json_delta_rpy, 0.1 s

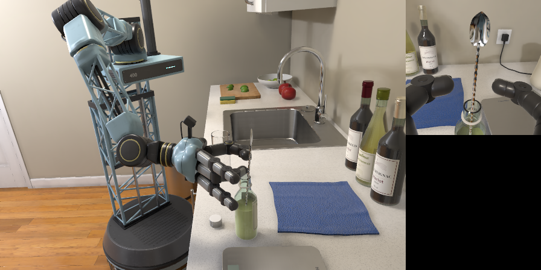R 982 -235 205, 84 55 -6, 55 -84 1, 49, tips 0 -38 160, 30 124 158, 0 35 161, -30 125 157. Camera 1388 -702 536, -71 59 -38, 67 74 -8

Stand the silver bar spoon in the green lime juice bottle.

{"arm": {"grip": 0.33}}
